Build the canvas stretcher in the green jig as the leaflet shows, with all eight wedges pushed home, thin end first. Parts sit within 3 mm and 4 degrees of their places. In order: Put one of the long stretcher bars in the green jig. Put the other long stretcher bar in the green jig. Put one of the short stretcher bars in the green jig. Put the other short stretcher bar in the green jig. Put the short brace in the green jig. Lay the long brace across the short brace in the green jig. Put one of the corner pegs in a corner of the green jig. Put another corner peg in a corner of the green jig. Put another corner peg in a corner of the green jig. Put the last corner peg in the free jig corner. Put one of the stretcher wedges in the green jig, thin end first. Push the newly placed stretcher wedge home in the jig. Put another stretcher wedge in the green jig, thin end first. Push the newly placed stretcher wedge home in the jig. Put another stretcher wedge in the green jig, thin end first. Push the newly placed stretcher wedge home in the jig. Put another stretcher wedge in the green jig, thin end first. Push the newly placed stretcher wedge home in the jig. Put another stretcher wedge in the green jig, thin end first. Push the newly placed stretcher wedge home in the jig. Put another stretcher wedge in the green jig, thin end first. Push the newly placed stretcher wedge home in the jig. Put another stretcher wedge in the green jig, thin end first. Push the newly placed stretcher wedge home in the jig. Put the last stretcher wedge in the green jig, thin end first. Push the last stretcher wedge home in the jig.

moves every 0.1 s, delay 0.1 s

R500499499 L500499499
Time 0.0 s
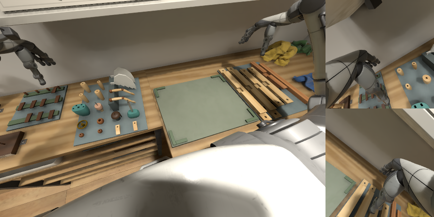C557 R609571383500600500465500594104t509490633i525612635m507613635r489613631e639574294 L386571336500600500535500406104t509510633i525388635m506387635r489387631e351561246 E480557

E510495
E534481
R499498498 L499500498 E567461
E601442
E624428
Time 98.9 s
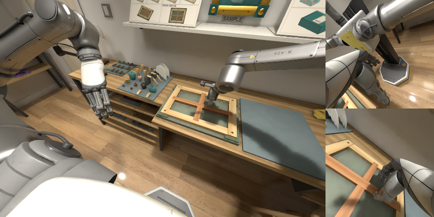C546 R567605363499600501538499593039t514523634i525578636m506578635r489579632e612513283 L444572321500600500464500593104t509510633i525388635m506387635r489387631e367546307 E524546

hold
hold
Ri500501500
Rt499494502i499508502m500493496r500496498
Rt497483502i496520502m499480481r499480488
Rt496474500i493526499m499471461r500466467
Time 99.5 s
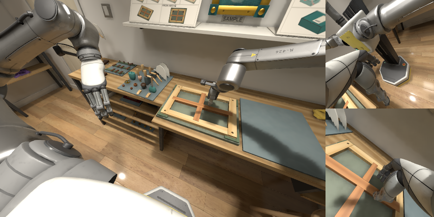C546 R567605363499600501538499593044t513519635i524584637m506573632r489576630e612513283 L444572321500600500464500593104t509510633i525388635m506387635r489387631e367546307 E524546

Rt496475498i494523497m501480456r500471449
Rt498484497i496514497m501492472r502487459
Ri498506498m501498489r501498480
Rm500499494r501500494
Rr500501496
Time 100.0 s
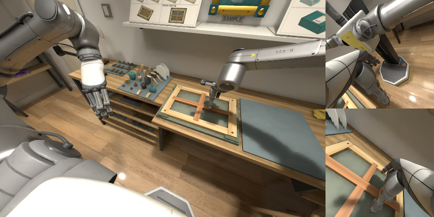C546 R567605363499600501538499593072t509491633i517610635m507547584r489542575e612513283 L444572321500600500464500593104t509510633i525388635m506387635r489387631e367546307 E524546

R500496497
R498488492
R495479487r500500499
R492470481
R491467479e499476487
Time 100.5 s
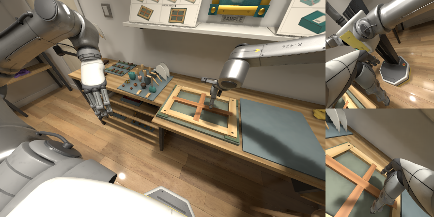C546 R566599360499600502538499593071t509490633i517609635m506547580r489543572e613510281 L444572321500600500464500593104t509510633i525388635m506387635r489387631e367546307 E524546

R492468480
R493474484
R496480488
R497487491
R499493495
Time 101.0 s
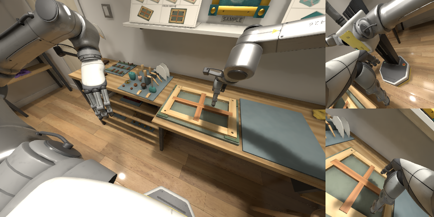C546 R562586352499600502538499593071t509490633i517609635m506547580r489543571e613500274 L444572322500600500464500593104t509510633i525388635m506387635r489387631e367547307 E524546

hold
hold
hold
R500500498
R496502496499500503500
R491504494498500507500
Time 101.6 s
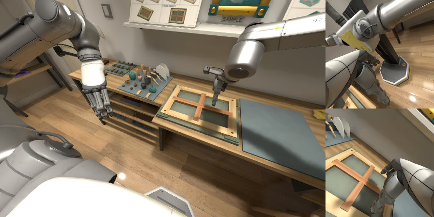C546 R562585351498600501538499593071t509490633i517609635m506547580r489543571e613499274 L444572322500600500464500593104t509510633i525388635m506387635r489387631e367547307 E524546

R486507492496500511500
R480509489495500515500
R474509486495501519500
R469507484494502523500
R465503483493503528500
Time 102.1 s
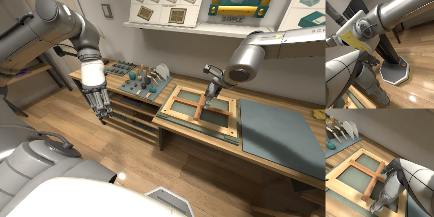C546 R550589346474596494537516592071t509490633i517609635m506547580r489543571e617505274 L444572322500600500464500593104t509510633i525388635m506387635r489387631e367547307 E524546

R463498484492504532500
R463490485491506535500
R466482487491508538500e522537493
R471472491491511541500
R480463497490514544500
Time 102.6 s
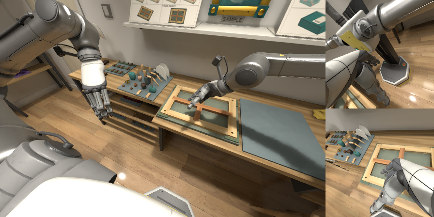C546 R529584338424563487526549583071t509490633i517608635m506547580r489543571e628521272 L444572322500600500464500593104t509510633i525388635m506387635r489387631e367547307 E524546

R493457504489517546500e526551481
R509453512488520547500e526551476
R527450519487524549500e525553471
R548451525483529551500e523552466
R566456528477531552500e520547464
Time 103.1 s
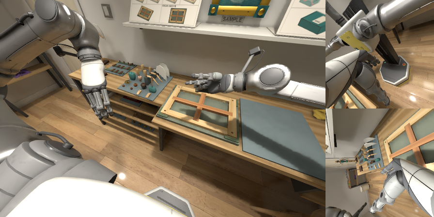C546 R531557345402487515499577563071t509490633i517608635m506547580r489543571e640543261 L444572322500600500464500593104t509510633i525388635m506387635r489387631e367547307 E524546

R574465526472530552500e516537465
R573475521468526553500e513525469
R567482516464522553500
R558491511461517553500
R548496506460514554500
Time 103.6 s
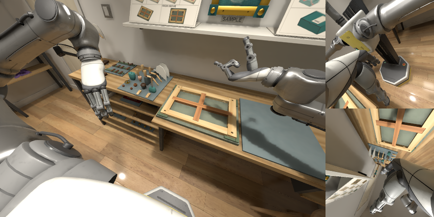C546 R569541360460447575445579526071t509490633i517608635m506547580r489543571e649556244 L444572322500600500464500593104t509510633i525388635m506387635r489387631e367547307 E524546

R539502501459511554500
R531508496459510553500
R526511491460510551500
R522515487461511548500e505490482
R520517483463512545500e504493481
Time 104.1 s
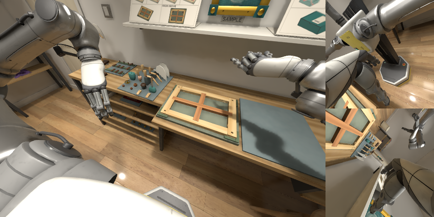C546 R589547360506504600401509506071t509490633i517608635m506547580r489543571e652551234 L444572322500600500464500593104t509510633i525388635m506387635r489387631e367547307 E524546

R519519479465513539500e503495481
R520519474467514533500e503496479 Le501499501
R520520468468513525500e503499477
R519521462470511517500e502500477
R515521456472508511500e502500475
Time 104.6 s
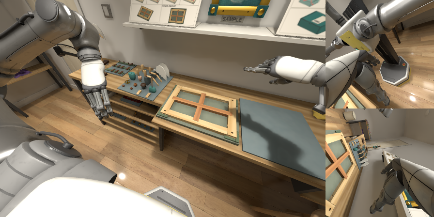C546 R599560347507565576415464539071t509490633i517608635m506547580r489543571e654549222 L444572322500600500464500593104t509510633i525388635m506387635r489387631e367546307 E524546

R511519451473504507500e501498476
R507517447474500503500e500497479
R502514444475497501500e500497478
R498511444477495501500e499498482
R495508445479493500500e499499485
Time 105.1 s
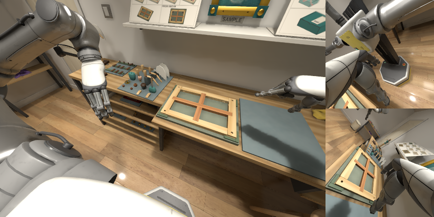C546 R603571319503592539420479556071t509490633i517608635m506547580r489543571e654548209 L444572322500600500464500593104t509510633i525388635m506387635r489387631e367546307 E524546

R493505447482491500500e499501486
R493502451484491500500e499499487
R493501456485491499500e499497492
R494499462487492499500e499497495
R495499468490493500500e499500495
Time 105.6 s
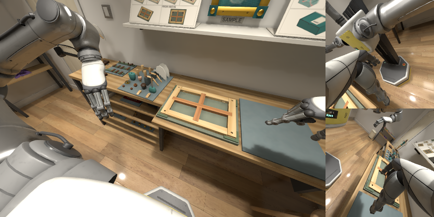C546 R600573292500599511412495548071t509490633i517608635m506547580r489543571e653546199 L444573322500600500464500593104t509510633i525388635m506387635r489387631e367547307 E524546

R497498475492494500500e500502496
R498498481494495500500
R499498489497496500500
hold
R500500499
